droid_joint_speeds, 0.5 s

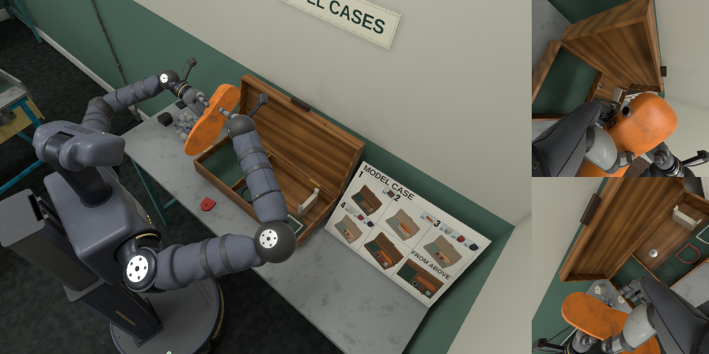R joints 116 34 -89 104 108 -55 146, 501 58 354, 0 96 -27, 50 -23 -84, 84, tips 15 -2 124, 21 96 126, 4 97 125, -12 97 122, -28 97 106. L joints 50 65 -33 111 130 -53 101, 493 157 323, -7 -96 28, -54 28 79, 53, tips 16 -13 124, 21 -81 126, 4 -82 125, -13 -80 121, -28 -76 109. Torso joints 605. Base. Camera 114 -636 1122, 36 47 -81, 80 -60 0

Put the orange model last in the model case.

[0.00, 0.00, 0.00, 0.00, 0.00, 0.00, 0.00, 0.13, 0.000, 0.000, 0.000, 0.000, 0.000, 0.000, 0.000, 0.000, 0.000, 0.000, 0.000, 0.000, 0.000, 0.000, 0.000, 0.12, 0.00, -0.08, 0.01, -0.12, 0.00, 0.25, 0.61, 0.000, 0.000, 0.000, 0.000, 0.000, 0.000, 0.000, 0.000, 0.000, 0.000, 0.000, 0.000, 0.000, 0.000, 0.000, 0.000, 0.000, 0.000, 0.000]
